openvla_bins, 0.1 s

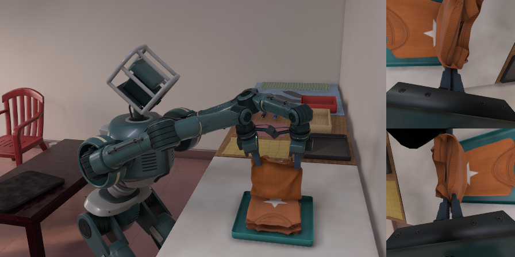R 234 118 1544, 37 78 51, -9 57 -81, 7. L 367 127 1510, 8 82 56, 34 -55 76, 4. Base. Camera 781, -3 -95 -31

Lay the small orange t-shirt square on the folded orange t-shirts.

127 132 124 130 128 127 12 127 132 124 130 128 127 0 128 128 128
